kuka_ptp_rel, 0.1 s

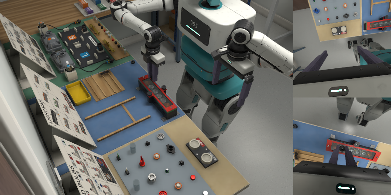R joints 81 29 -85 126 -96 96 -89, 313 -77 930, 0 -1 -100, -10 100 -1, 23. L joints 169 82 -126 131 -53 115 -126, 241 339 1142, 0 0 -100, 0 -100 0, 128. Torso joints 382. Base. Camera 876 857 1908, -34 -61 -72, -86 51 -2

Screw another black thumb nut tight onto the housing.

R: PTP_REL {A1 0.71, A2 -5.38, A3 -0.37, A4 -4.27, A5 0.31, A6 -0.12, A7 -10.66}
R: GRIP(13.4)
L: PTP_REL {A1 0.01, A2 0.06, A3 0.00, A4 0.00, A5 -0.02, A6 0.04, A7 -0.02}
